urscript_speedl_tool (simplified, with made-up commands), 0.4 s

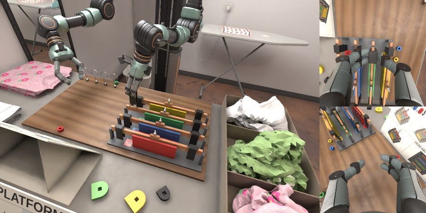R -340 392 622, 49 71 -51, -73 1 -69, 36, tips 0 -27 145, 12 26 147, -12 26 147. L -82 398 559, -24 97 5, 29 3 96, 13, tips 0 16 145, 12 -14 146, -12 -14 146. Base. Camera 1397, 4 64 76, 100 -6 0

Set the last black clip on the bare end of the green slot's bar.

right: speedl(in_tool([-0.001, 0.002, 0.000, 0.00, 0.00, 0.00]), a=5)
right: rq_move(182)
right: set_thumb([0.000, 0.000, 0.000])
right: set_index([0.000, 0.000, 0.000])
right: set_middle([0.000, 0.000, 0.000])
left: speedl(in_tool([-0.007, 0.000, 0.020, 0.00, 0.00, 0.00]), a=5)
left: rq_move(255)
left: set_thumb([0.000, 0.000, 0.000])
left: set_index([0.000, 0.000, 0.000])
left: set_middle([0.000, 0.000, 0.000])
set_base([0.000, 0.000, 0.000])
